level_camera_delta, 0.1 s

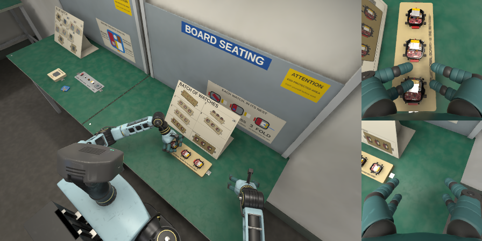R 283 906 311, 14 82 55, 97 1 -25, 87, tips 19 -52 131, 19 52 131, -19 52 131, -19 -52 131. L -18 1030 549, 44 82 -37, -64 0 -77, 28, tips 19 22 109, 19 -22 109, -19 -22 109, -19 22 109. Base. Camera 1891, 0 81 59, 100 0 0

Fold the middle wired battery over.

R500500500500500500499t500500500i500500500m500500500r500501500 L495502505500500500501t500500500i500500500m500500500r500500500 B500500500
